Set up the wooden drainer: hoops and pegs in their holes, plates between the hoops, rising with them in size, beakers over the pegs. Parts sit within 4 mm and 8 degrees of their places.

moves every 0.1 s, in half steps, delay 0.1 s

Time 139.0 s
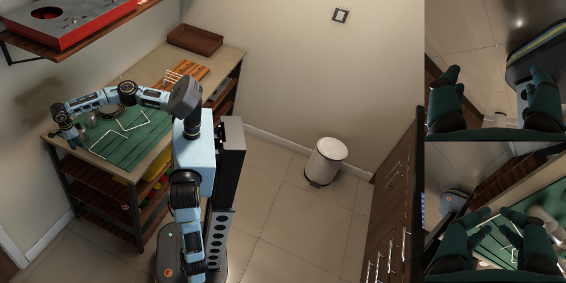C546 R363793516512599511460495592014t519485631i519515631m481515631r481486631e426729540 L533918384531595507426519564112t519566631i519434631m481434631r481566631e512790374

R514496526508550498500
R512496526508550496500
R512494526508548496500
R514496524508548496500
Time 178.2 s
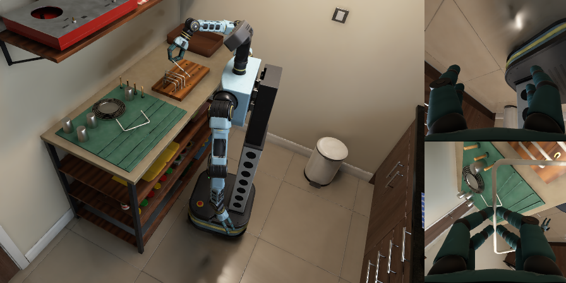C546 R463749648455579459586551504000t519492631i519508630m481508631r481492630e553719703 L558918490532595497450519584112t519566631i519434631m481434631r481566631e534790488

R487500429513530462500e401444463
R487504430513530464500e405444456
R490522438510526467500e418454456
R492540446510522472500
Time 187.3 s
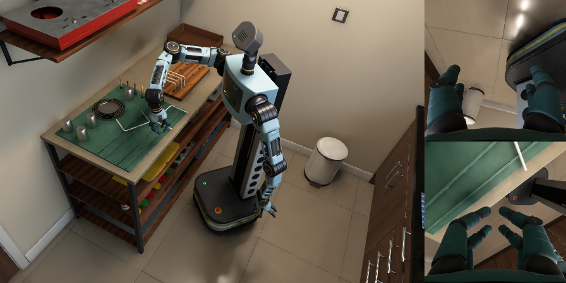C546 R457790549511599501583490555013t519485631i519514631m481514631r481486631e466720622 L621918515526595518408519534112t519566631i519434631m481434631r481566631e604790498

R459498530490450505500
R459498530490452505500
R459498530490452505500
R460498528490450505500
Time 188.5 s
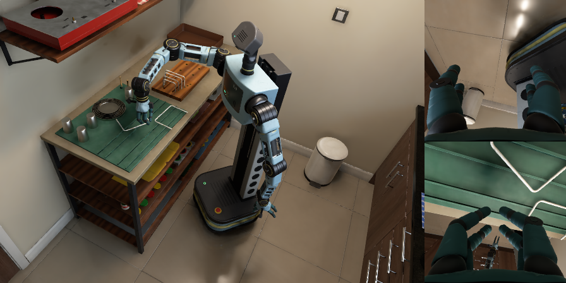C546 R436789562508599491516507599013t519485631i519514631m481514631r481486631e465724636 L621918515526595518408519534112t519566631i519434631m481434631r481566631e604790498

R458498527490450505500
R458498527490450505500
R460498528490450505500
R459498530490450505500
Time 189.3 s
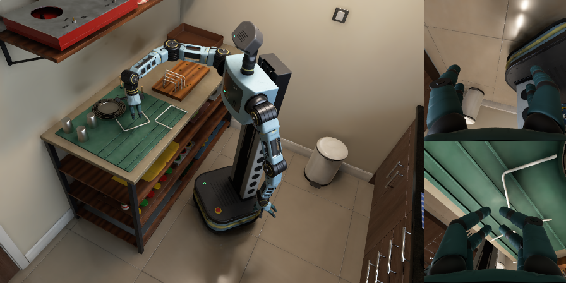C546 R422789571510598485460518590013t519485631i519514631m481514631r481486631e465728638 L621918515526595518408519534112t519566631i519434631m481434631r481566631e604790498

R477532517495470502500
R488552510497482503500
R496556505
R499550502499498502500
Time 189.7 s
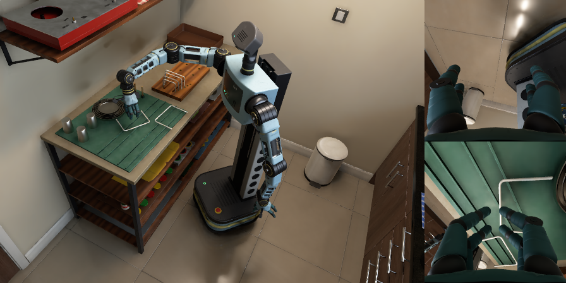C546 R418796574512598484445520581013t519485631i519514631m481514631r481486631e465732637 L621918515526595518408519534112t519566631i519434631m481434631r481566631e604790498

R502530501e498506493
R502516501
hold
hold
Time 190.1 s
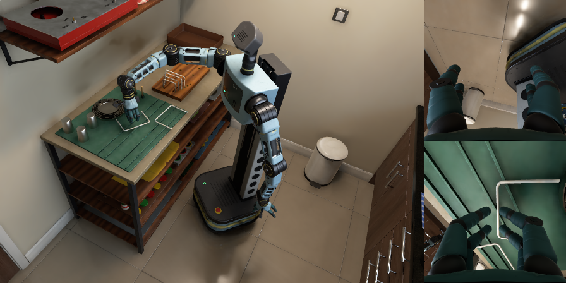C546 R418800574511598484445520581013t519485631i519514631m481514631r481486631e465732636 L621918515526595518408519534112t519566631i519434631m481434631r481566631e604790499

hold
hold
hold
hold
R503498499
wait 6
R502476501492498493500
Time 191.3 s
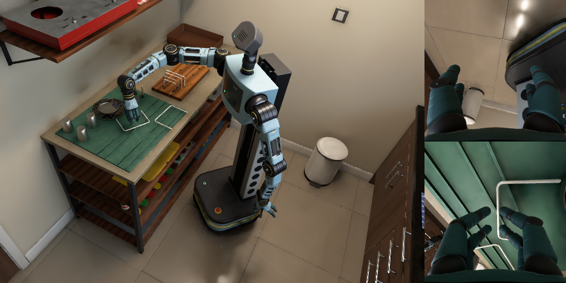C546 R418800573511598483445520581013t519485631i519514631m481514631r481486631e465732636 L621918515526595518408519534112t519566631i519434631m481434631r481566631e604790499

R502454501486496486500
R501444503481496482500
R499456502481496482500
R500492500
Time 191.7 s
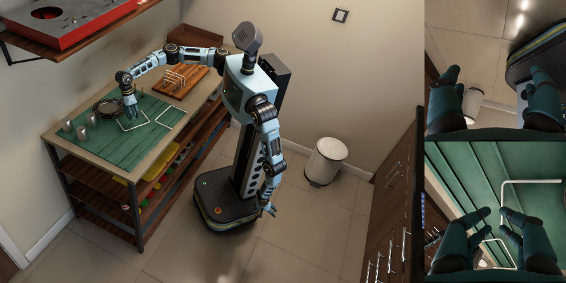C546 R418792573520594474446533577013t519485631i519514631m481514631r481486631e465732637 L621918515526595517408519534112t519566631i519434631m481434631r481566631e604790499

R502528501492498493500
R502544501
R502540501
R504526501
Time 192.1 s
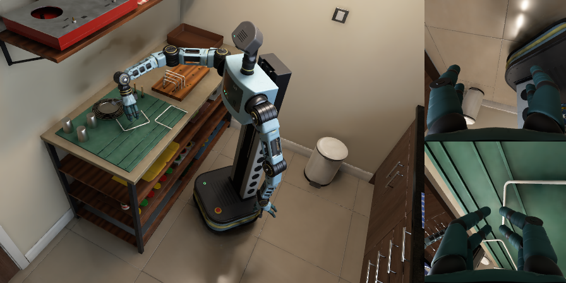C546 R418798573523593472446536576013t519485631i519514631m481514631r481486631e465735636 L621918515526595518408519534112t519566631i519434631m481434631r481566631e604790499

hold
R501504503
hold
hold
hold
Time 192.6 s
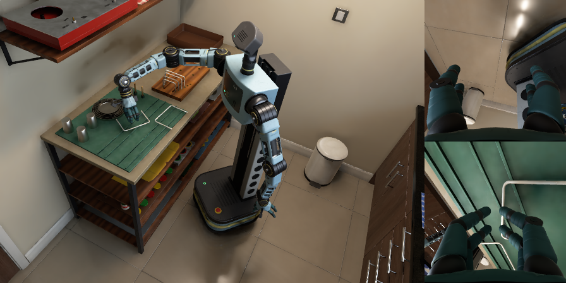C546 R418799573523593472446536576013t519485631i519514631m481514631r481486631e465736635 L621918515526595518408519534112t519566631i519434631m481434631r481566631e604790499

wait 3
R508492503508500507500
R513486505519500513500
R519480507527498520500
R521474508533498525500
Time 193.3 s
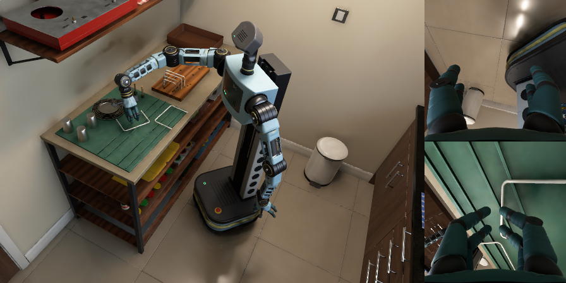C546 R419798574518596478445529578013t519485631i519514631m481514631r481486631e465733637 L621918515526595517408519534112t519566631i519434631m481434631r481566631e604790499

R523474508537498527500
R523474508537498527500
R523474508537498527500
R523474508537498527500
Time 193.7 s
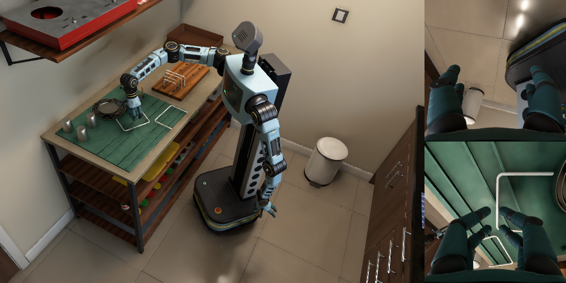C546 R423794576502600501441501581013t519485631i519514631m481514631r481486631e465727637 L621918515526595518408519534112t519566631i519434631m481434631r481566631e604790499

R524474509539498527500
R523476508537500527500
R521484508534500523500
R517498506528500521500
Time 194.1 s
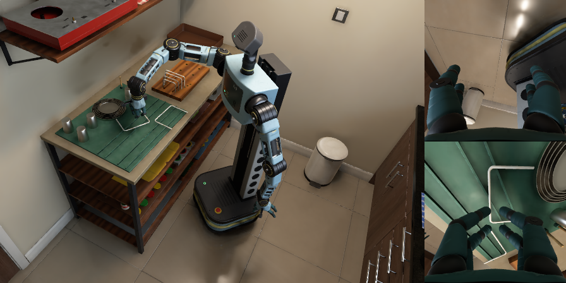C546 R426791577489598519442478578013t519485631i519514631m481514631r481486631e465722633 L621918515526595518408519534112t519566631i519434631m481434631r481566631e604790499

R513524505520498514500
R507546505e499510478
R505552504
R503546503
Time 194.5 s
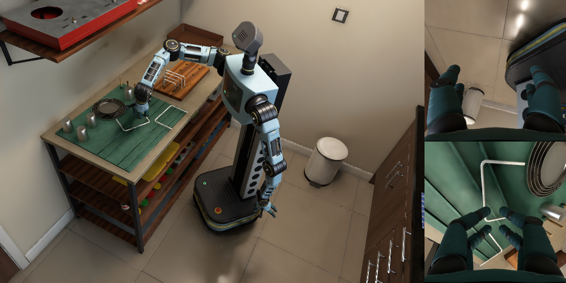C546 R427795578482594530444465575013t519485631i519514631m481514631r481486631e465723629 L621918515526595518408519534112t519566631i519434631m481434631r481566631e604790499

R502528501
hold
hold
hold
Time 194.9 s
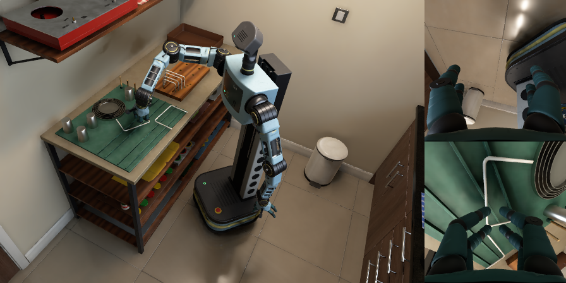C546 R427800578482594530444465575013t519485631i519514631m481514631r481486631e465724628 L621918515526595518408519534112t519566631i519434631m481434631r481566631e604790499

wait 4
R496492500491502495500
R488484498481502489500
R483476494473502481500
R479470492467502479500
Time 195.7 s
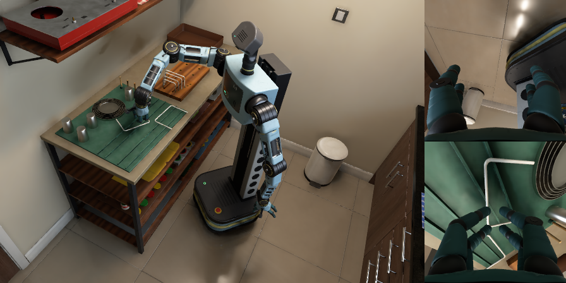C546 R426798577487597523443474578013t519485631i519514631m481514631r481486631e465724631 L621918515526595518408519534112t519566631i519434631m481434631r481566631e604790499

R476466491463502478500
R476466491462502477500
R475466493460502475500
R476470491462500475500
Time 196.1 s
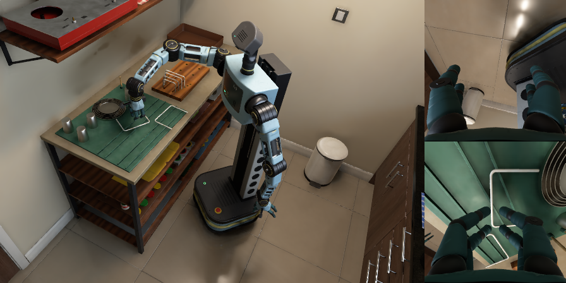C546 R422792575500600502442499581013t519485631i519514631m481514631r481486631e465725636 L621918515526595518408519534112t519566631i519434631m481434631r481566631e604790499

R479482492465500479500
R483496494472502483500
R489524496483502489500
R494544498
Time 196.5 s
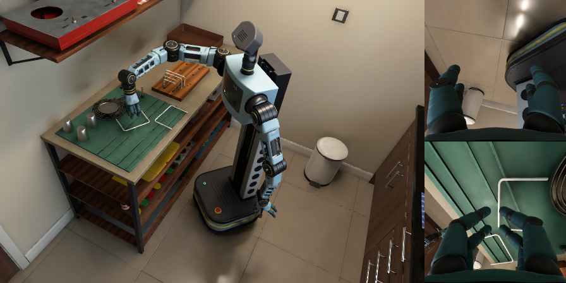C546 R419791573510598486443517580013t519485631i519514631m481514631r481486631e465729637 L621918515526595518408519534112t519566631i519434631m481434631r481566631e604790499

R500550500496500499500
R502542501
R504526501
R501512503
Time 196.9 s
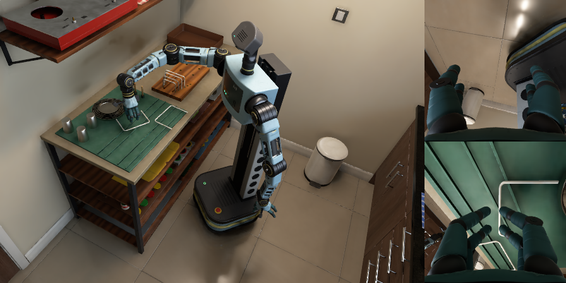C546 R419799573512598483443520580013t519485631i519514631m481514631r481486631e465732636 L621918515526595518408519534112t519566631i519434631m481434631r481566631e604790499

hold
hold
R502500501
hold
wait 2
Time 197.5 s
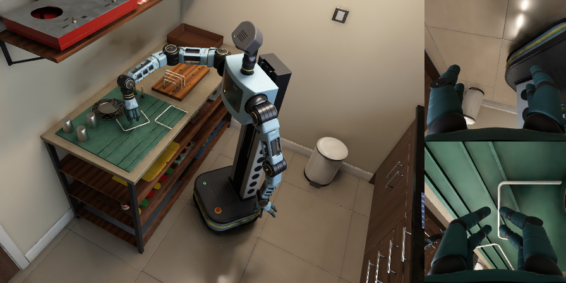C546 R419799573512598483443520580013t519485631i519514631m481514631r481486631e465733636 L621918515526595518408519534112t519566631i519434631m481434631r481566631e604790499

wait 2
R509514505494500500500
R513532511487500500500
R511554510487500500500
R507566509
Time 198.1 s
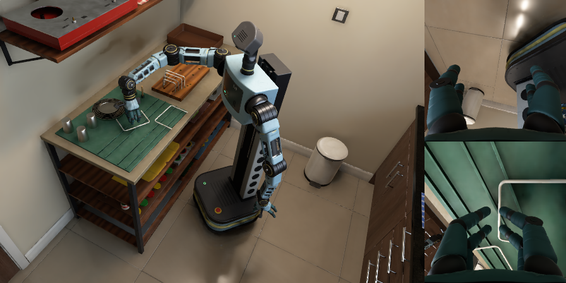C546 R420804574512597479443524579013t519485631i519514631m481514631r481486631e466735639 L621918515526595518408519534112t519566631i519434631m481434631r481566631e604790499

R503560503
R502544501
R502522501
hold
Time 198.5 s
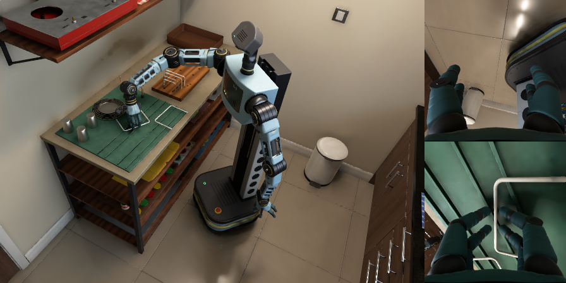C546 R420812574512597477443525578013t519485631i519514631m481514631r481486631e466739639 L621918515526595518408519534112t519566631i519434631m481434631r481566631e604790499

hold
R502500501
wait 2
Rt500505500i500495500m500495500r500505500
hold
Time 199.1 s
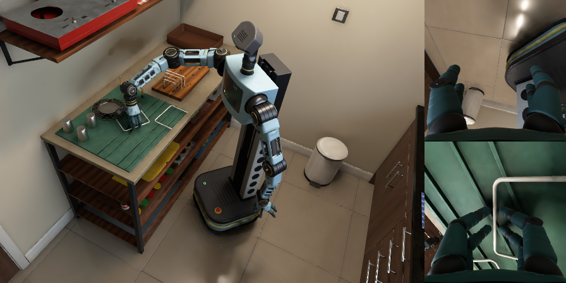C546 R420813574512597477443525579013t519485631i519514631m481514631r481486631e466739639 L621918515526595518408519534112t519566631i519434631m481434631r481566631e604790499

Rt500506500i500494500m500495500r500505500
Rt500506500i500494500m500500499r500505500
Rt500506500i500494500r500505500
Rt500502499i500497499m500496499r500502499
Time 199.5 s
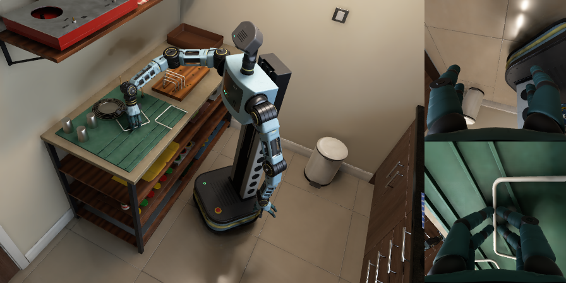C546 R420812574512597477443525578001t519492632i519509632m481512631r481491631e466739639 L621918515526595517408519534112t519566631i519434631m481434631r481566631e604790499

Rt500505497i500490495m500490497r500508496
Ri500489494m500490497
hold
Ri500494497m500494498
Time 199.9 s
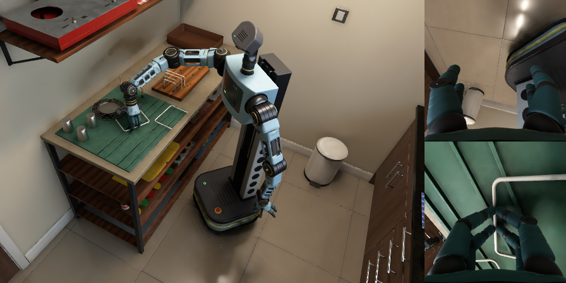C546 R420812574512597477443525579000t519495630i519504629m481508630r481494630e466739639 L621918515526595517408519534112t519566631i519434631m481434631r481566631e604790499

hold
Rm500494497
R502500501
R502498501m500493497r500504498
R502492501
R504486500
R504478500i500495498r500504499
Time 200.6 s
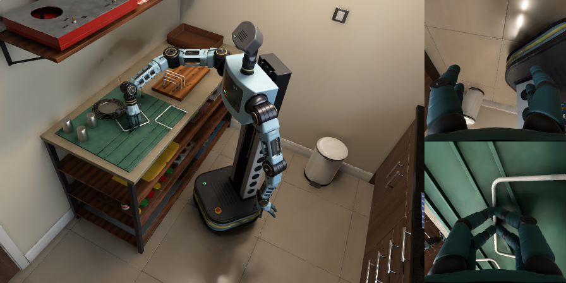C546 R420811574512597477443525578000t519494630i519505630m481506630r481496629e466739639 L621918515526595518408519534112t519566631i519434631m481434631r481566631e604790499

R504470501t500505498i500494498m500494498
R502466501i500492497m500493497r500506498
R501468503t500507497i500490496m500491496r500508497
R500476500t500508497i500489495m500489495r500509496
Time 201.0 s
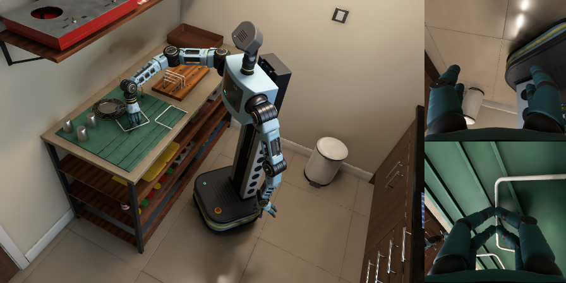C546 R420807574512597477443525578000t519494631i519505630m481507630r481495630e466736640 L621918515526595518408519534112t519566631i519434631m481434631r481566631e604790499

R502486501t500509496i500488494m500488494r500511494
Ri500487494m500487494r500512494
Rt500504498i500495498m500495498r500504498
Rt500502499i500498499m500498499r500501500
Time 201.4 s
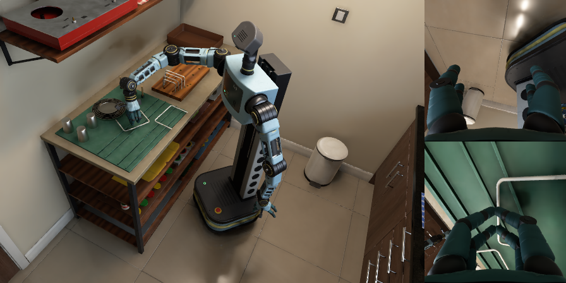C546 R420805574512597477443525579000t519493631i519506630m481507630r481494630e466736640 L621918515526595518408519534112t519566631i519434631m481434631r481566631e604790499

hold
Rt500502499r500501499
Rr500502499
R502500501
R502512501
R502524501t500502499
R502532501
R501528503
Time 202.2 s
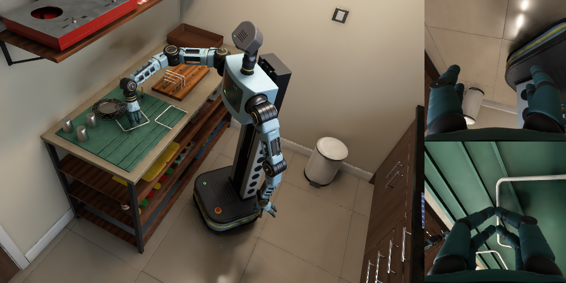C546 R420807574512597477443525578000t519493631i519506630m481507630r481494630e466737640 L621918515526595518408519534112t519566631i519434631m481434631r481566631e604790499

R501518503
hold
R502502501m500497499
hold
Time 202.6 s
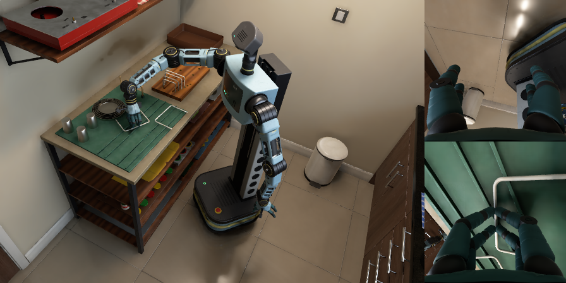C546 R420810574512597477443525579000t519493631i519506630m481507631r481494630e466738639 L621918515526595518408519534112t519566631i519434631m481434631r481566631e604790499

Rr500503499
hold
Rt500501499i500498499r500502499
Rt500497500i500503500m500502500r500497500
Rt500492500i500508500m500506500r500492500
Rt500492501i500510501m500507501r500492501
Ri500507501
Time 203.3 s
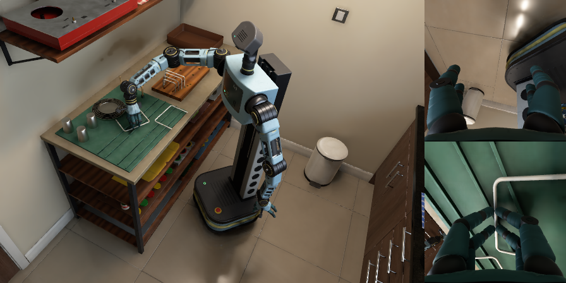C546 R420810574512597477443525579010t519486631i519512631m481512631r481488630e466738639 L621918515526595518408519534112t519566631i519434631m481434631r481566631e604790499

Rt500498500m500503500
hold
Rr500499500
Ri500499500
hold
R502484501
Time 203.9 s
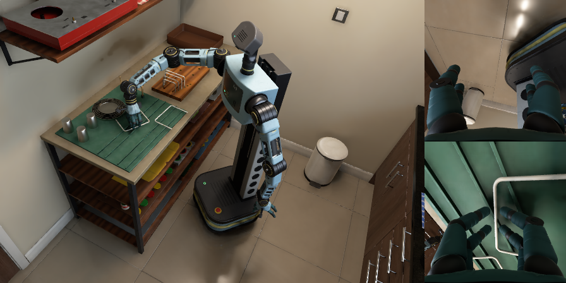C546 R420810574512597477443525579014t519484631i519515631m481515631r481485631e466738639 L621918515526595518408519534112t519566631i519434631m481434631r481566631e604790499

R502458501503500503500
R504428501510500508500e497456508
R506402502519500513500i500501500e496440505
R508402501522500515500e498438495
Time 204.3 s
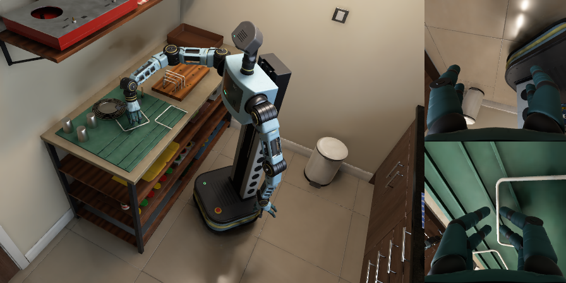C546 R420801574508598482443520579014t519484631i519515631m481515631r481485631e466733641 L621918515526595517408519534112t519566631i519434631m481434631r481566631e604790499

R508420501522500515500
R506462500517500513500
R504508501512500509500
R502536501
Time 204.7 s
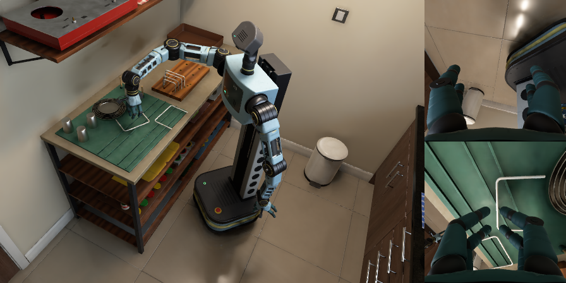C546 R421792574501600492442507581015t519484631i519515631m481515631r481485631e466727640 L621918515526595518408519534112t519566631i519434631m481434631r481566631e604790499

R502544501
R502534501
hold
hold
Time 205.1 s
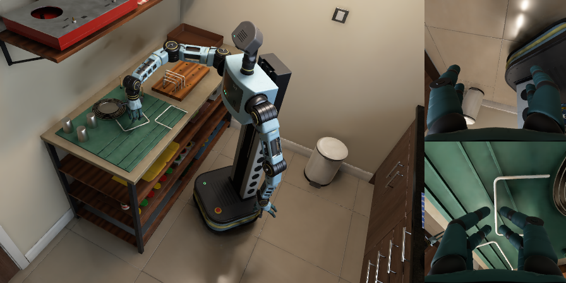C546 R421799574500600494442505581015t519484631i519515631m481515631r481485631e465729639 L621918515526595518408519534112t519566631i519434631m481434631r481566631e604790499

hold
hold
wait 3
R497502501491500490500
R494504500481498482500
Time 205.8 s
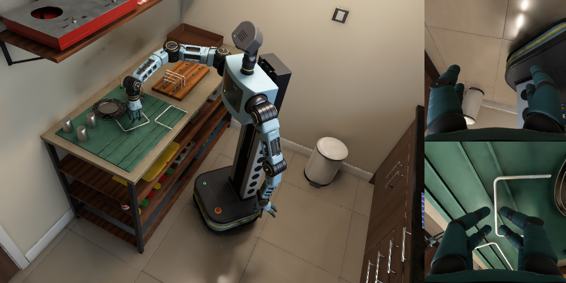C546 R421799574500600493442506581015t519484631i519515631m481515631r481485631e465729639 L621918515526595518408519534112t519566631i519434631m481434631r481566631e604790499

R490508498473496475500
R488510498470496472500
R488520498474496473500
R491532497476498478500
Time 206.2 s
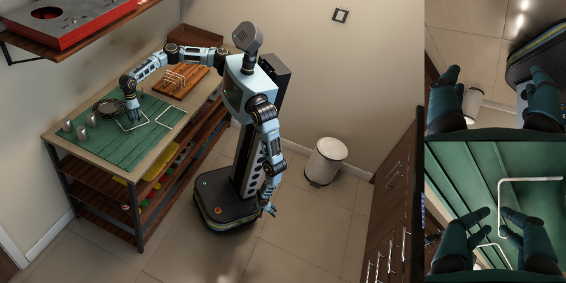C546 R419801573517596478443528577015t519484631i519515631m481515631r481485631e465734637 L621918515526595517408519534112t519566631i519434631m481434631r481566631e604790499

R494552498484498486500
R498568499
R501562503
R502546501
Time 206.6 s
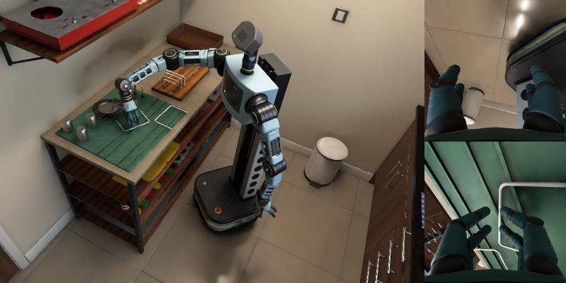C546 R419810573523593471444537574015t519484631i519515631m481515631r481485631e466741633 L621918515526595518408519534112t519566631i519434631m481434631r481566631e604790499

R502524501
hold
hold
hold
